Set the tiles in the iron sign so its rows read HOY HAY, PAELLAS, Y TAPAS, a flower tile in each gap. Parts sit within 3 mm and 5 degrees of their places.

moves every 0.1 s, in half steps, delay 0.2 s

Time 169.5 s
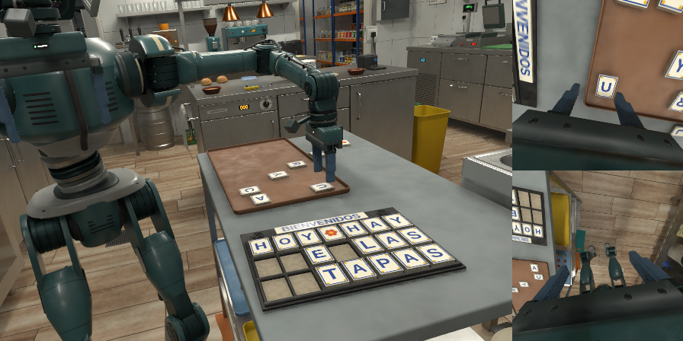C522 R427531380500600499417500444110e363510358 L536591469501600500476501597064e503524537

Re502500500 L513500630e435500574
L513500630502496500500
L513500628502496500500
L511500624502496500500
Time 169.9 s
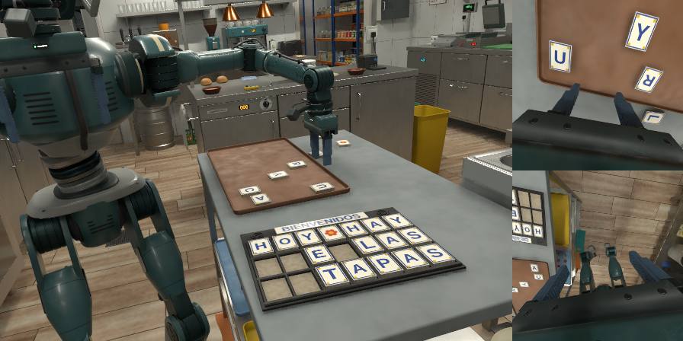C522 R427531380500600499417500445110e363510358 L539591493500600499473501596064e490523552

L511502612500496500500
L510506598500496500500e460504525
L509514580
L506516562502498500500
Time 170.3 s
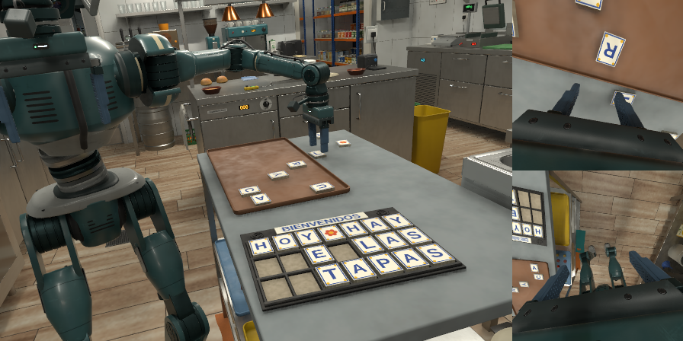C522 R427531380500600499417500444110e363510358 L541591518500600500470501596064e479523561

L504514546
L503512530
L503510518500498500500
L501506508
